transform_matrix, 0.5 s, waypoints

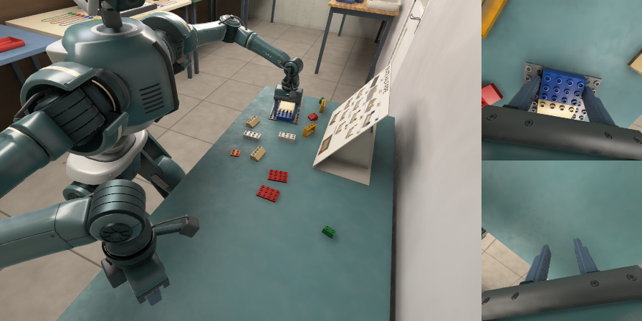R 270 -421 151, 0 0 -100, 77 -64 0, 39. L 452 433 25, 0 -1 -100, -100 5 0, 71. Base. Camera 445 -595 632, -12 74 -66, 98 21 5
right matrix: 0.643 0.765 0.003 0.270 0.765 -0.643 0.000 -0.421 0.002 0.002 -1.000 0.151; gripper: 0.039
left matrix: -0.046 -0.999 -0.001 0.452 -0.999 0.046 -0.010 0.433 0.010 0.001 -1.000 0.025; gripper: 0.071
base: 0.000 0.000 0.000

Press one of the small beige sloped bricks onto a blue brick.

right matrix: 0.644 0.765 0.003 0.269 0.765 -0.644 0.000 -0.421 0.002 0.002 -1.000 0.151
left matrix: -0.163 -0.987 -0.009 0.447 -0.987 0.163 -0.005 0.418 0.007 0.008 -1.000 0.068; gripper: 0.082
